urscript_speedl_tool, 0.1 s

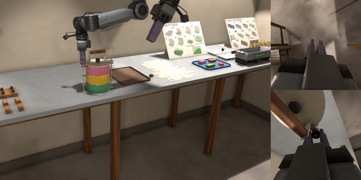R -271 480 1446, 0 100 0, 13 0 -99, 26. L 69 231 993, -41 83 -38, -22 32 92, 14. Base. Camera 1469, 2 41 91, 100 -4 0

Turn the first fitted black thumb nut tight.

speedl(in_tool([0.000, 0.000, 0.000, 0.00, 0.00, 0.20]), a=5) # right
rq_move(255) # right
speedl(in_tool([0.000, 0.000, 0.000, 0.00, 0.00, 0.00]), a=5) # left
rq_move(216) # left
set_base([0.000, 0.000, 0.00])
